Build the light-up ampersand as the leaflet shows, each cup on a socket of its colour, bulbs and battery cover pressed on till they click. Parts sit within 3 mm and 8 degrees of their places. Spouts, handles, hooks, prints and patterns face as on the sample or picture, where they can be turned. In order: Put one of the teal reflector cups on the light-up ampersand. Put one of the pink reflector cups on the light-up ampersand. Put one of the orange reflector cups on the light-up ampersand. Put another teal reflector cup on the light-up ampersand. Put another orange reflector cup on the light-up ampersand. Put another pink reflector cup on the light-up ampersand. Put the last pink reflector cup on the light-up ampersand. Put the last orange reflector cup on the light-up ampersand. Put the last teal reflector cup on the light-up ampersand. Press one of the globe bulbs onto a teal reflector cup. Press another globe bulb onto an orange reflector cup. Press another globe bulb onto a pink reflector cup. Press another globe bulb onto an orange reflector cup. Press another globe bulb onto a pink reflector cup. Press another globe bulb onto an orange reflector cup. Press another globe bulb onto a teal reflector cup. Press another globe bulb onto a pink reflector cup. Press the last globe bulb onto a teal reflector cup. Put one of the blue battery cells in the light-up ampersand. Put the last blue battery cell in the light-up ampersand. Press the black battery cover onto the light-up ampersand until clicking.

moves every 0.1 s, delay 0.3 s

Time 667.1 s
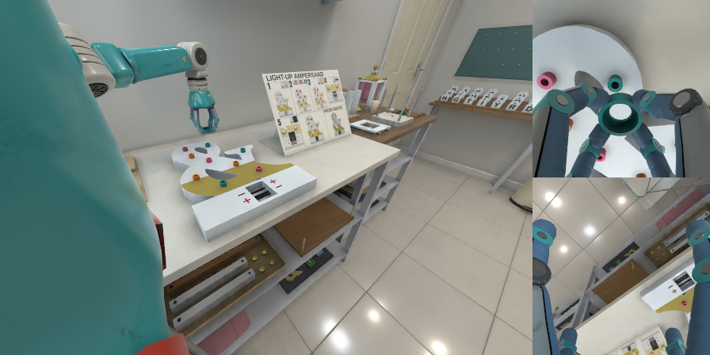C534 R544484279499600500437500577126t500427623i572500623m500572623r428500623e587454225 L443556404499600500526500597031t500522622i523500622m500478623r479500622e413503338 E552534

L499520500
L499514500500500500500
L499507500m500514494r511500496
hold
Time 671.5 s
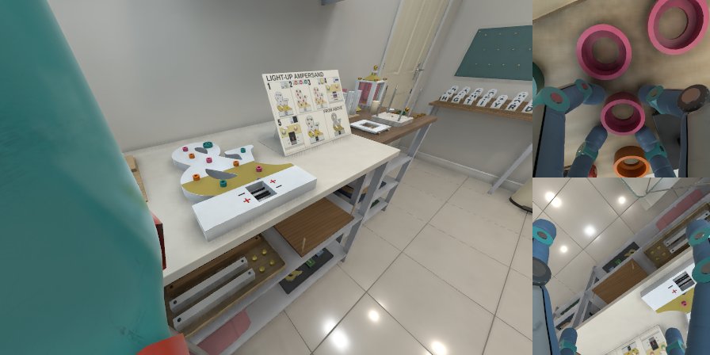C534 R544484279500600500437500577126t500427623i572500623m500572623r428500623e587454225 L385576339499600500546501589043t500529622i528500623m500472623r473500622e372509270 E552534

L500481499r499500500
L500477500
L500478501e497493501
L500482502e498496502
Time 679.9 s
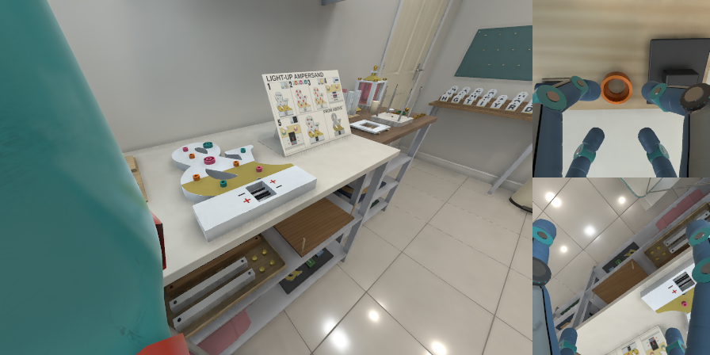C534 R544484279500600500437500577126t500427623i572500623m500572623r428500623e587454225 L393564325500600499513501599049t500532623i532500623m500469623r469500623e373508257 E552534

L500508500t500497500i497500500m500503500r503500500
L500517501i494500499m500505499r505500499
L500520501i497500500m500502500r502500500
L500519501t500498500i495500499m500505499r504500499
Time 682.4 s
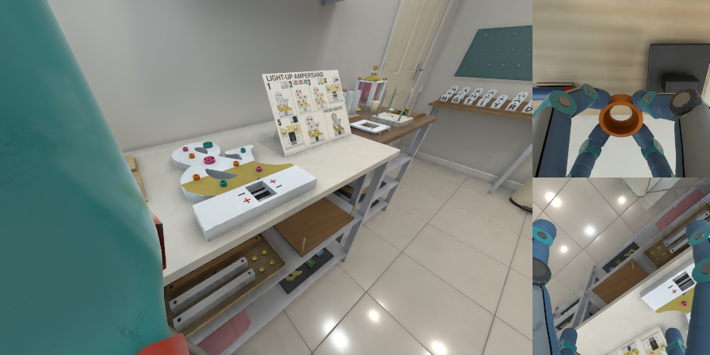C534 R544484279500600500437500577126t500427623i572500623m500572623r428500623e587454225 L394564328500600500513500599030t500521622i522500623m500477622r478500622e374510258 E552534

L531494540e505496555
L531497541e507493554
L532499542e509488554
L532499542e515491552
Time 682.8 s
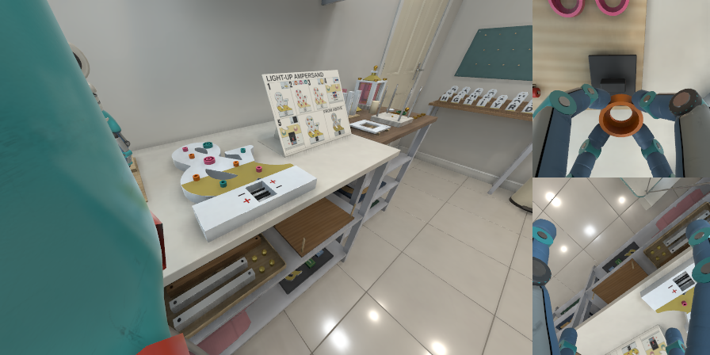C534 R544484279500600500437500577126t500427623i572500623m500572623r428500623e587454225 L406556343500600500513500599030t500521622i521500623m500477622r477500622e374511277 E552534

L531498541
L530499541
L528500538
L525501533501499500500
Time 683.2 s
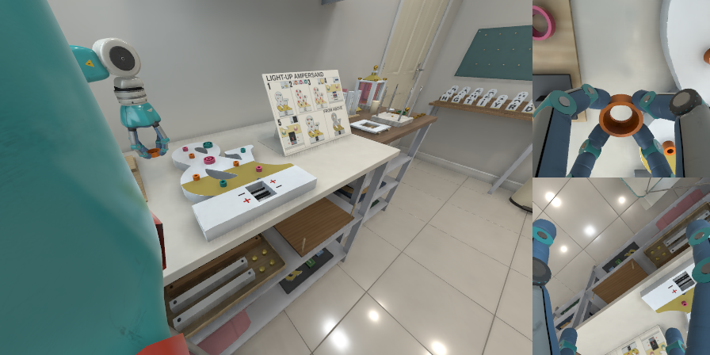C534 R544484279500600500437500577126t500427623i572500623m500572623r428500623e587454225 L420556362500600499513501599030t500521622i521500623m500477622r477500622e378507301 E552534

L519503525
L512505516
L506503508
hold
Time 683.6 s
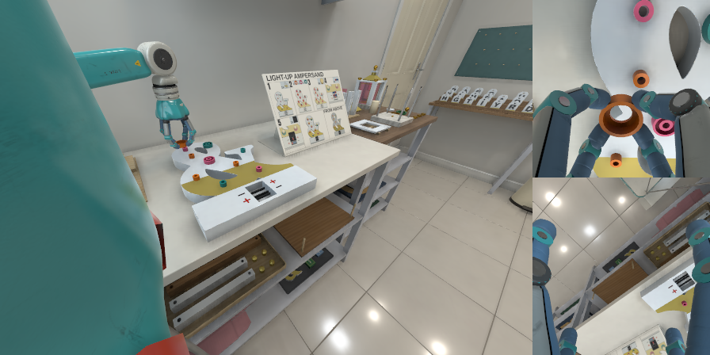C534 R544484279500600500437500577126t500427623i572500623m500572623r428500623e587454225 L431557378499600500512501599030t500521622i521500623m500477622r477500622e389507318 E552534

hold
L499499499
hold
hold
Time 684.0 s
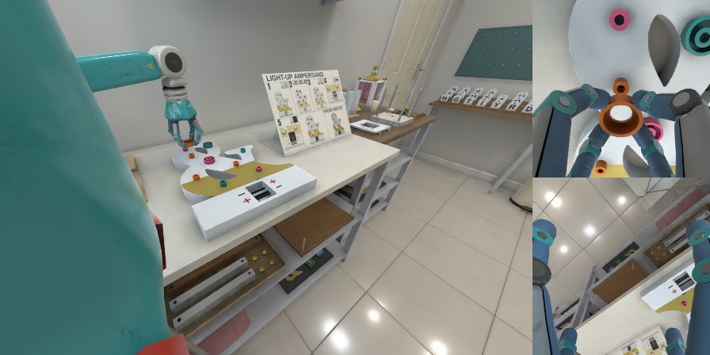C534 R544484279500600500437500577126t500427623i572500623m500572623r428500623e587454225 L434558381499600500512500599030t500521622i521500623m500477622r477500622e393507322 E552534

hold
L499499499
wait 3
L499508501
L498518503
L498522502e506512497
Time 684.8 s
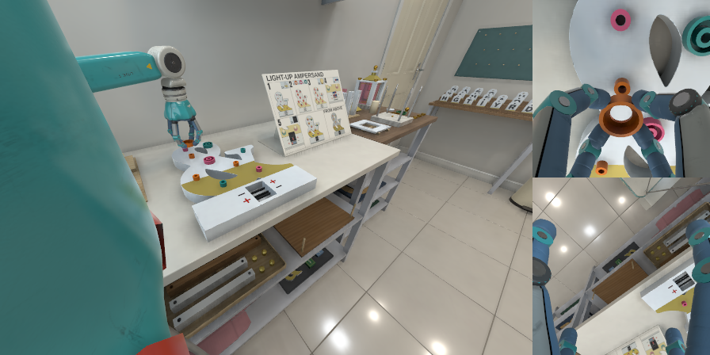C534 R544484279499600500437500577126t500427623i572500623m500572623r428500623e587454225 L433558381499600500512500599030t500521622i521500623m500477622r477500622e393507322 E552534

L499521501
L500517500
L500511500
L499505500
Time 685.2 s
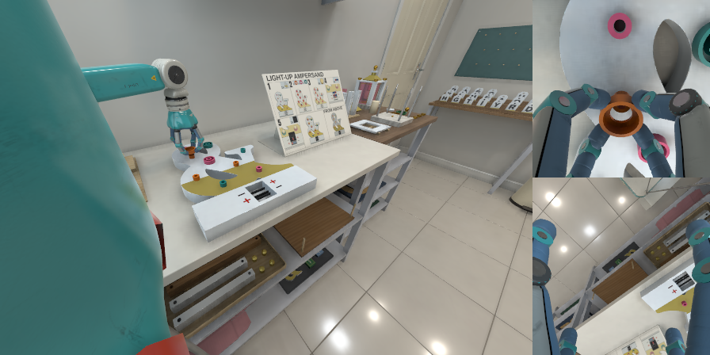C534 R544484279499600500437500577126t500427623i572500623m500572623r428500623e587454225 L433566381499600500513500599030t500521622i521500623m500477622r477500622e394510321 E552534

hold
hold
L500500500
Lt500494498i491500496m500509497r509500497
Lt500498499i497500499m500503499r503500499
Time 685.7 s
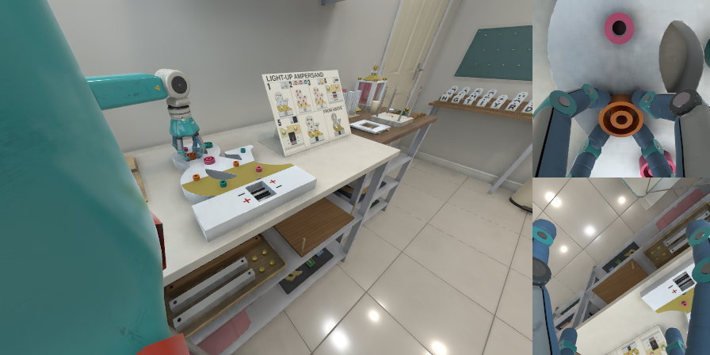C534 R544484279499600500437500577126t500427623i572500623m500572623r428500623e587454225 L433571382499600500513500599030t500521622i521500623m500477622r477500622e396512321 E552534

L500499500t500501500i501500500m500499500r499500500
Lt500502500i502500500m500498500r498500500
L499498500t500503500i503500500m500496500r497500500
L499491499t500504500i504500500m500495500r496500500
L497484498t500507500i508500500m500492500r493500500
L487481490m500495500
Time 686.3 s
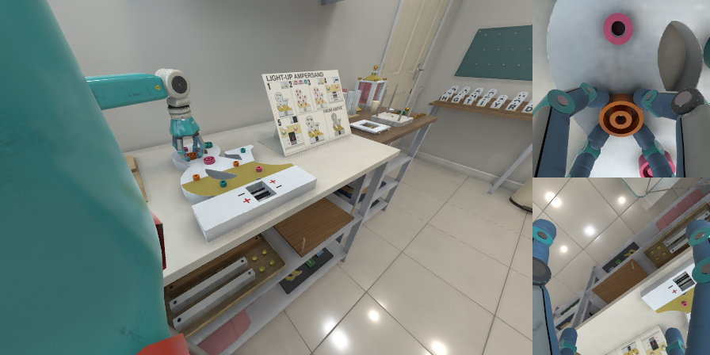C534 R544484279499600500437500577126t500427623i572500623m500572623r428500623e587454225 L433570382499600500513500599034t500523623i523500623m500476622r476500622e396512321 E552534

L475484480499501500500m500497501r496500501
L464489473m500499501e471493471
L458494469500501500500t500501501
L455498467500501500500
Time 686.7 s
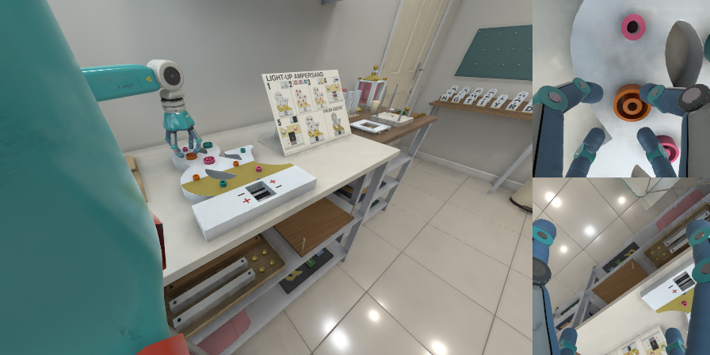C534 R544484279499600500437500577126t500427623i572500623m500572623r428500623e586454225 L429564379499600500513500599047t500530623i530500623m500469622r470500622e392510319 E552534

L456499467
L456499467499502500500
L455499467
L455500467500502500500e484492456
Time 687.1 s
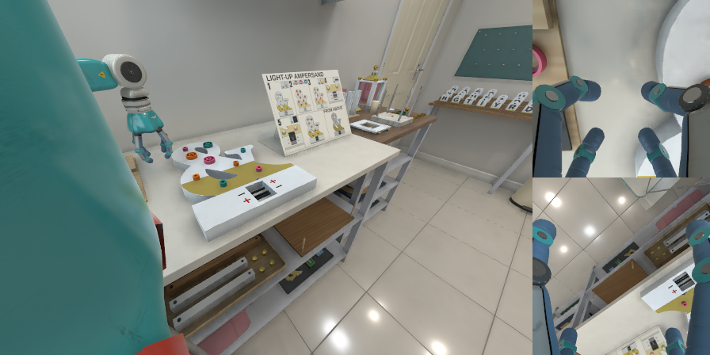C534 R544484279499600500437500577126t500427623i572500623m500572623r428500623e587454225 L411562366499600500514500599049t500531623i532500623m500469623r469500623e380506305 E552534

L455500467e488494456
L455499467500501500500e494502456
L455499468500501500500e500509457
L454499468e507516460
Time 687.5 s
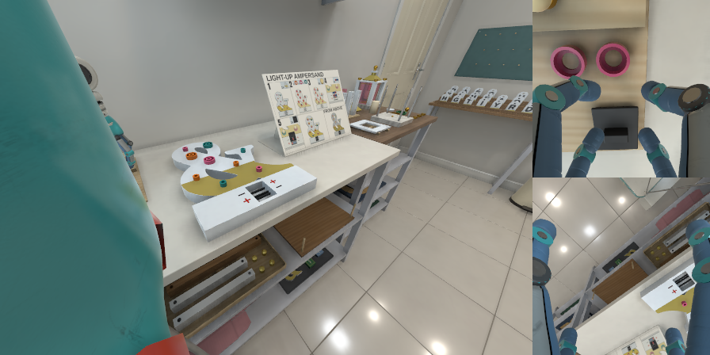C534 R544484279499600500437500577126t500427623i572500623m500572623r428500623e587454225 L392562351500600500516500599049t500531624i532500623m500469623r469500623e371502286 E552534

L455500468499501501500e507512464
L459501470e507509471
L463502474500501500500e507507476
L471504480500501500500e505505483
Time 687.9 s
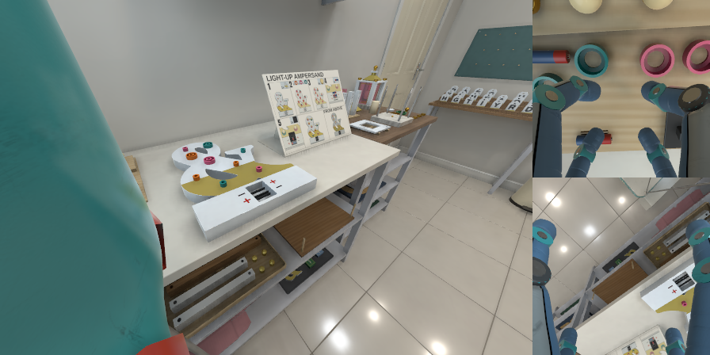C534 R544484279500600500437500577126t500427623i572500623m500572623r428500623e587454225 L373562337500600500517500598049t500531624i532500623m500469623r469500623e370505267 E552534

L480506486e505506490
L490504493e504506495
L497501498500501500500
hold
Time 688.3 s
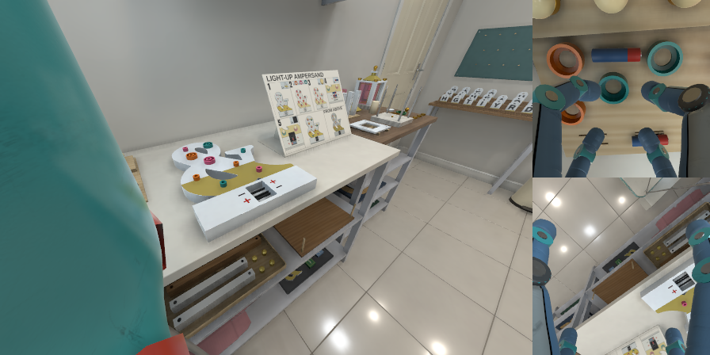C534 R544484279500600500437500577126t500427623i572500623m500572623r428500623e587454225 L359563326500600500519500598049t500531624i532500623m500469623r469500623e373508257 E552534

hold
hold
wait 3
L501499501
hold
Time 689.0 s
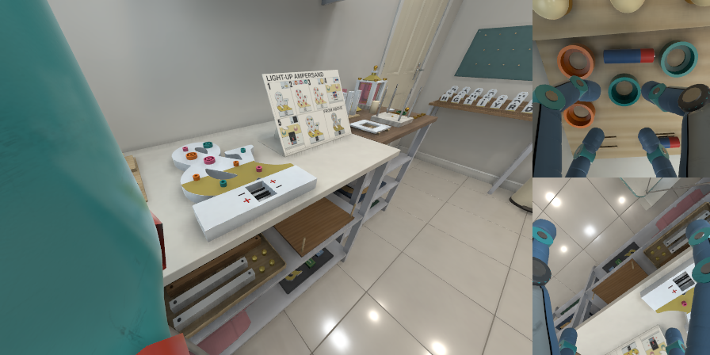C534 R544484279500600500437500577126t500427623i572500623m500572623r428500623e587454225 L357564325500600500520500598049t500531624i532500623m500469623r469500623e374509256 E552534

L500499500
hold
L500504499t500498499i499500500m500502499r502500499
L501512500t500494498i494500499m500507498r507500498
L501519500t500496500i497500501m500504500r504500500
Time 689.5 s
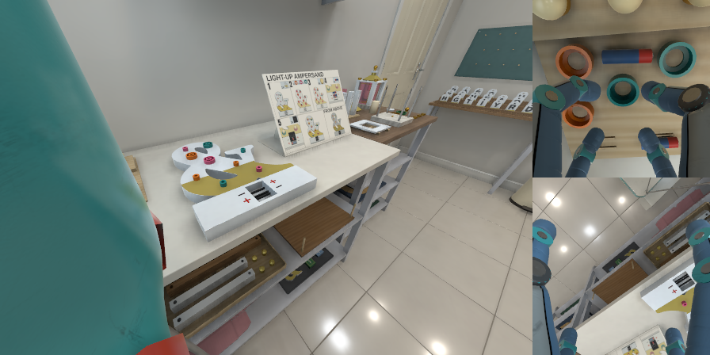C534 R544484279500600500437500577126t500427623i572500623m500572623r428500623e587454225 L358564325500600500520501598049t500531624i532500623m500469623r469500623e374509256 E552534

L500520500t500498500i498500500m500503500r503500500
L500518500t500495499i493500498m500507498r507500498
L500513500t500499500i497500500m500502500r502500500
L500508500t500501501i500500501m500499501r499500501
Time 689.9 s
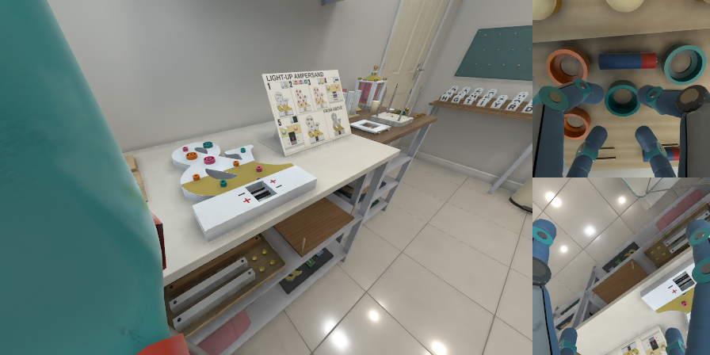C534 R544484279500600500437500577126t500427623i572500623m500572623r428500623e587454225 L358570325500600499520501598041t500527623i528500623m500473622r473500622e375511256 E552534

Li502500501
hold
hold
L500500500t500498499i499500499m500502499r502500499
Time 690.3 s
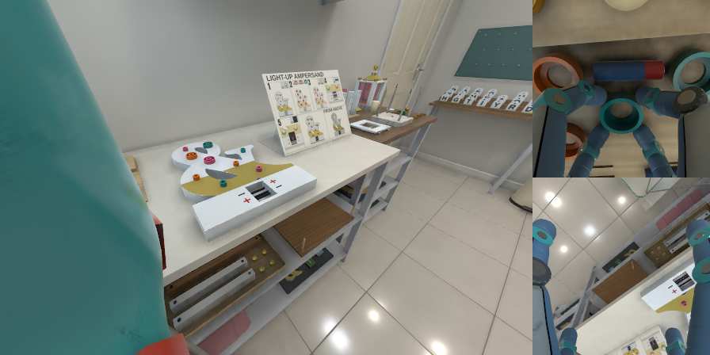C534 R544484279500600500437500577126t500427623i572500623m500572623r428500623e587454225 L358576325500600499520501598038t500526623i526500623m500475623r475500623e376513257 E552534

Lt500494498i493500498m500507498r507500498
Lt500496500i497500500m500503500r503500500
Lt500496501i497500501m500503501r503500501
Lt500499500i499500500m500501500r501500500
L500497499t500496497i493500497m500507497r507500497
L500490499t500492496i488500495m500512495r512500495
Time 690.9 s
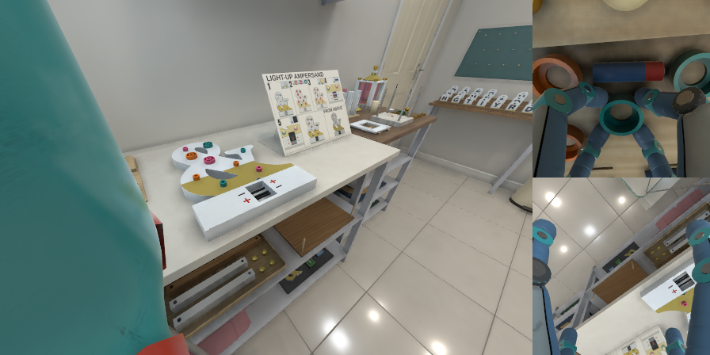C534 R544484279500600500437500577126t500427623i572500623m500572623r428500623e587454225 L358576325500600499520501598034t500524623i524500622m500477622r477500622e376513257 E552534

L501481500t500492496i488500495m500512494r512500494e498496498
L505471502
L511464505m500511495r511500495
L523463512
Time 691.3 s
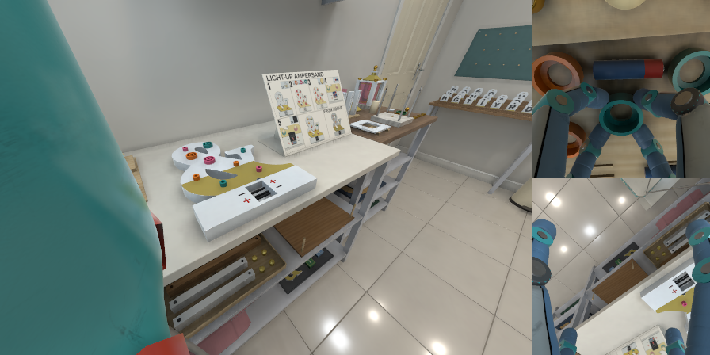C534 R544484279500600500437500577126t500427623i572500623m500572623r428500623e587454225 L358574325500600499520501598032t500523622i523500622m500478622r478500622e376513256 E552534

L535469519
L543479523e500506524
L546489526e504512529
L548495527e506513533
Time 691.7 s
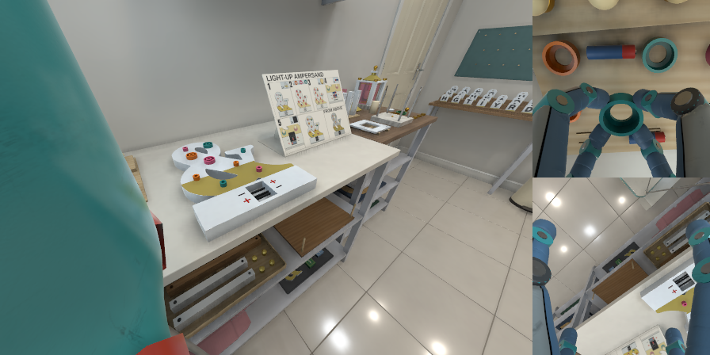C534 R544484279500600500437500577126t500427623i572500623m500572623r428500623e587454225 L363561328500600500520500598031t500522622i522500622m500478622r478500622e374509257 E552534

L548498527e504506535
L549499527e501498537
L549499527e499490540
L549499527e501488543
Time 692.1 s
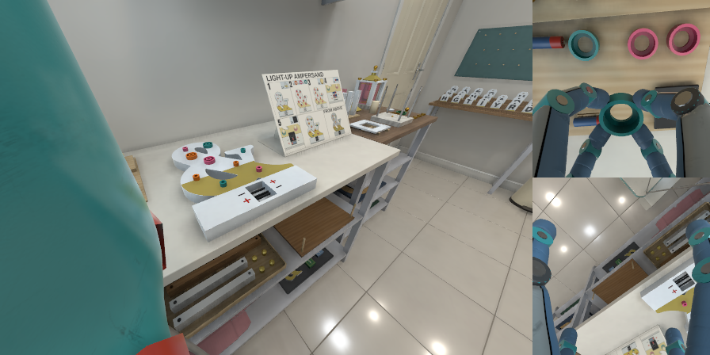C534 R544484279500600500437500577126t500427623i572500623m500572623r428500623e587454225 L383555339500600499520501598031t500522622i522500622m500478622r478500622e374512269 E552534

L548499526e506490544
L549499526e510490546
L548499526e515491547
L548499527
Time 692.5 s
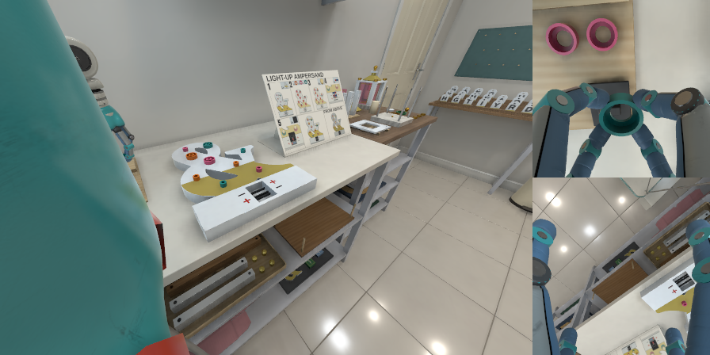C534 R544484279500600500437500577126t500427623i572500623m500572623r428500623e587454225 L403556351499600499520501598031t500522622i522500622m500478622r478500622e375509287 E552534

L547498527
L547498527
L547498527501499500500
L548498527e539508535
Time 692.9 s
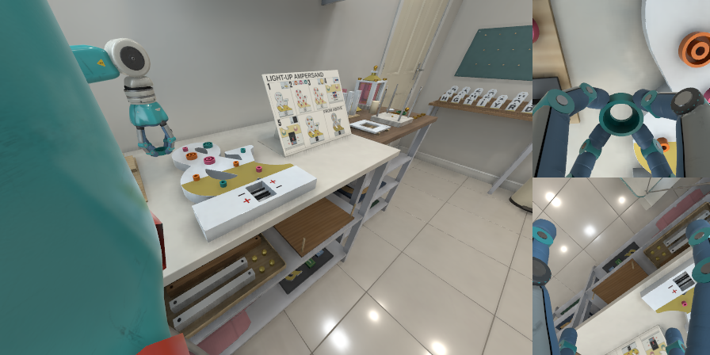C534 R544484279500600500437500577126t500427623i572500623m500572623r428500623e587454225 L424556363499600499520501598031t500522622i522500622m500478622r478500622e381506307 E552534

L548498527e543508532
L548499527500500499500e545506530
L547499527e546503527
L544500525e545503523
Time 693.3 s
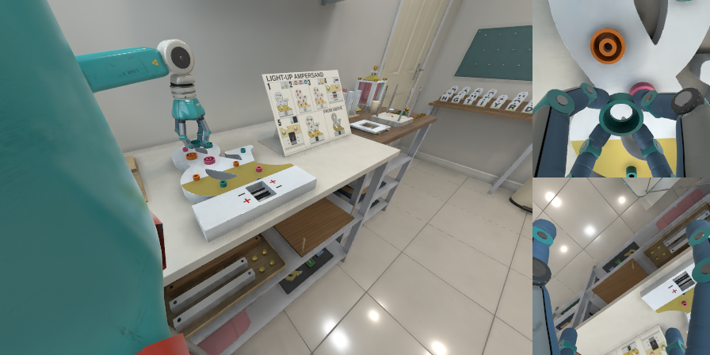C534 R544484279500600500437500577126t500427623i572500623m500572623r428500623e587454225 L445556376499600499519501598031t500522622i522500622m500478622r478500622e396508324 E552534

L540500523e542501518
L530503517
L520504512
L510503505
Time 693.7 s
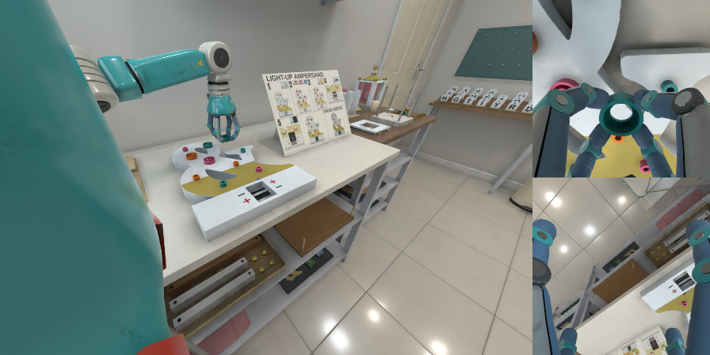C534 R544484279500600500437500577126t500427623i572500623m500572623r428500623e587454225 L466556387499600499520501598031t500522622i522500622m500478622r478500622e416510336 E552534

L503500501
hold
hold
hold
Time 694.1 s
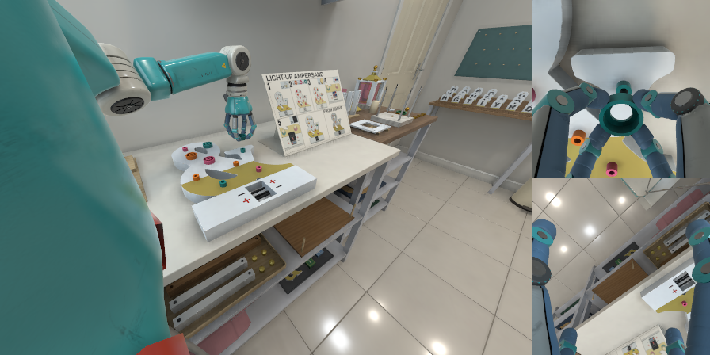C534 R544484279500600500437500577126t500427623i572500623m500572623r428500623e587454225 L475558393499600499520501598031t500522622i522500622m500478622r478500622e427510340 E552534

hold
L498499499
hold
hold
Li488500494m501510496r510500496
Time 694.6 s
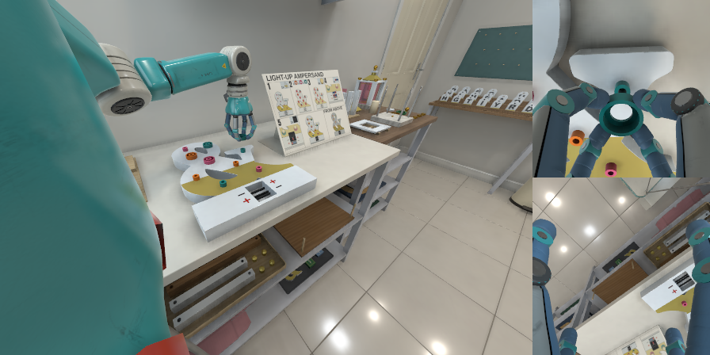C534 R544484279499600500437500577126t500427623i572500623m500572623r428500623e587454225 L475558393499600499520501598031t500522622i522500622m500478622r478500622e427510340 E552534

hold
L500500500
L501508500
L502517499
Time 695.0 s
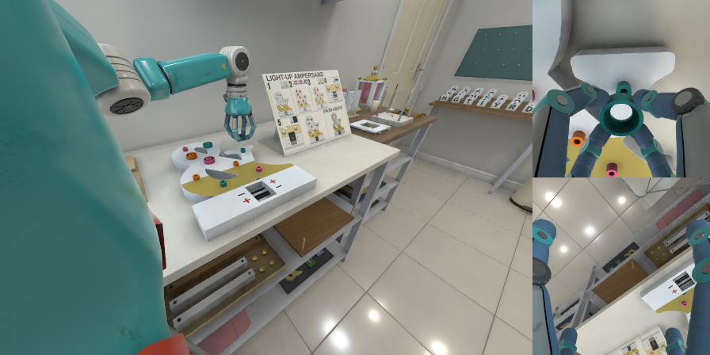C534 R544484279499600500437500577126t500427623i572500623m500572623r428500623e587454225 L475558393499600499520501598031t500522622i522500622m500478622r478500622e426510340 E552534

L501522499
L500521499
L500516500
L500511500
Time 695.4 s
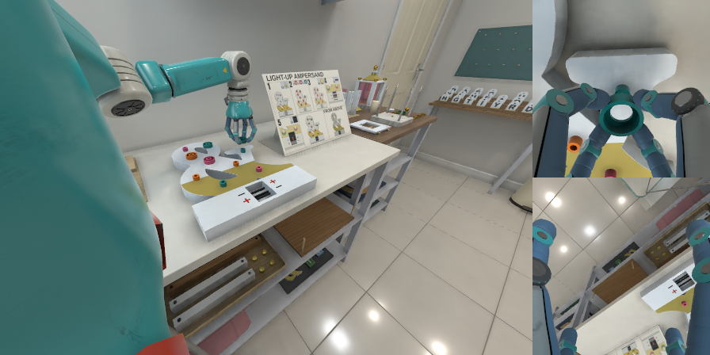C534 R544484279499600500437500577126t500427623i572500623m500572623r428500623e587454225 L476562393499600499520501598031t500522622i522500621m500478622r478500622e427511340 E552534

L500506500
hold
hold
Lt500495498i492500497m500508497r508500497
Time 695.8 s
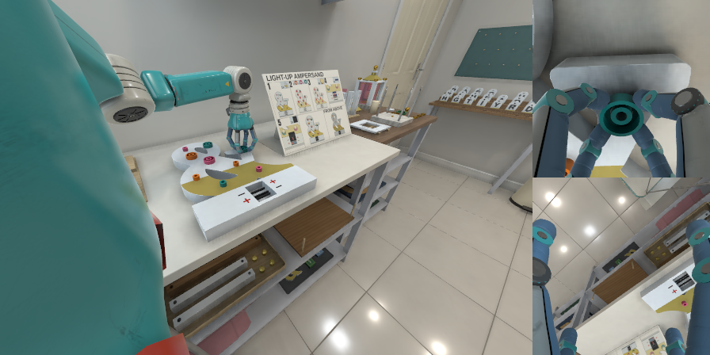C534 R544484279499600500437500577126t500427623i572500623m500572623r428500623e587454225 L476570393499600499520501598031t500522622i522500621m500478622r478500622e429514339 E552534

Lt500498499i497500499m500503499r503500499
Lt500501500i501500500m500499500r499500500
Lt500502500i502500500m500498500r498500500
L499492499t500503500i503500500m500497500r497500500
L497484498t500504500i504500500m500496500r496500500
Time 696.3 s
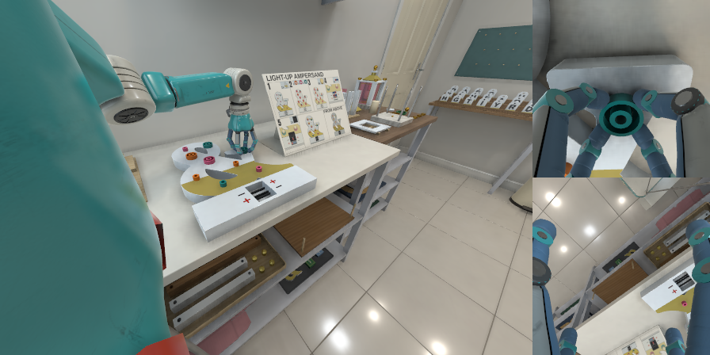C534 R544484279499600500437500577126t500427623i572500623m500572623r428500623e587454225 L476571393499600499520501598031t500523622i523500621m500478622r478500622e429514339 E552534

L488480491t500506501i506500501m500494501r494500501
L476482483m500494501r494500501e470499490
L464488476i504500501m500495501e459501483
L457493472e453499478
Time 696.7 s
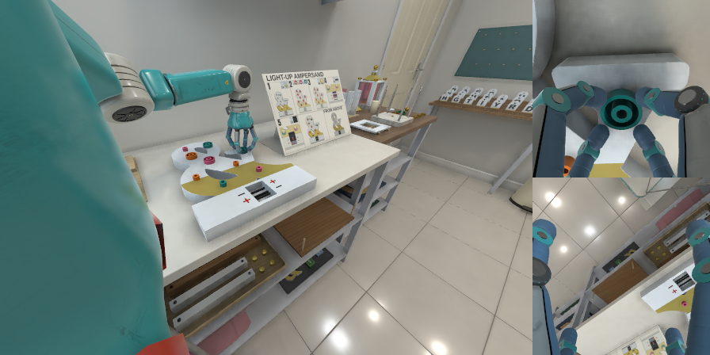C534 R544484279499600500437500577126t500427623i572500623m500572623r428500623e587454225 L475568393499600500520501598037t500526622i526500622m500475622r475500622e428513339 E552534

L455497470t500501500r498500500e452497475
L455498470t500501500e453495472
L455499470e456493470
L454499470e459492467
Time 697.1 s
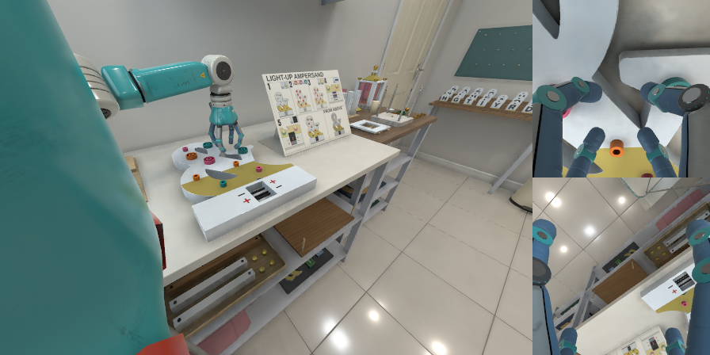C534 R544484279499600500437500577126t500427623i572500623m500572623r428500623e587454225 L462563383499600500520500598048t500531623i530500623m500469623r470500623e411512332 E552534

L454500470i501500500e462492465
L455500470e465492462
L455500470
L454499471
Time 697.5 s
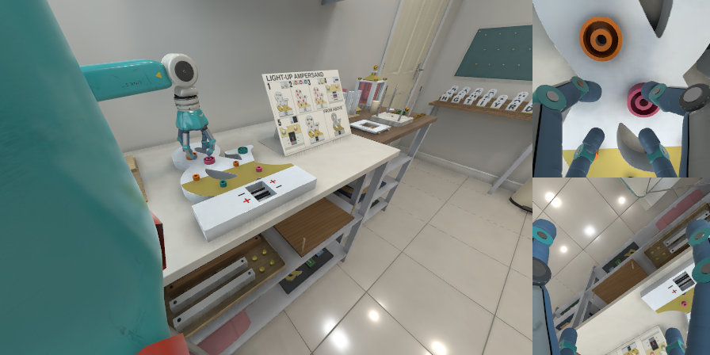C534 R544484279499600500437500577126t500427623i572500623m500572623r428500623e587454225 L442562371500600500519500598049t500531623i531500623m500469623r468500623e392510319 E552534

L454500470499501500500
L455500470
L455500471
L454499471e485491454
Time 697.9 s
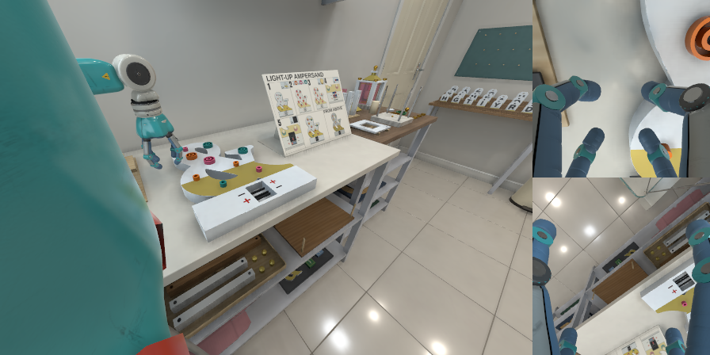C534 R544484279499600500437500577126t500427623i572500623m500572623r428500623e587454225 L422562358500600500519500598049t500531623i532500623m500469623r468500623e378505302 E552534

L454499472e494504451
L454499471e502515449
L454499471500500501500e507517452
L454499471e509514457
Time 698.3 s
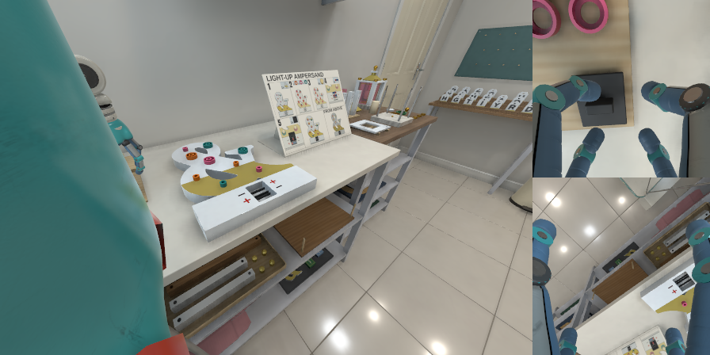C534 R544484279499600500437500577126t500427623i572500623m500572623r428500623e587454225 L403562345500600500520500598049t500531623i532500623m500469623r468500623e369500282 E552534

L453499471e510510462
L454500471e511509467
L454500472e511509472
L455500472e510506477
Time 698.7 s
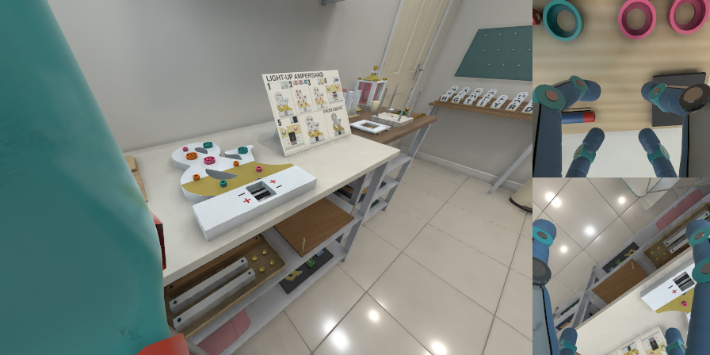C534 R544484279499600500437500577126t500427623i572500623m500572623r428500623e587454225 L383562332500600500520500598049t500531623i532500623m500469623r468500623e372506261 E552534

L458500474e509505482
L462502477e508505487
L471505482e505504492
L481505488
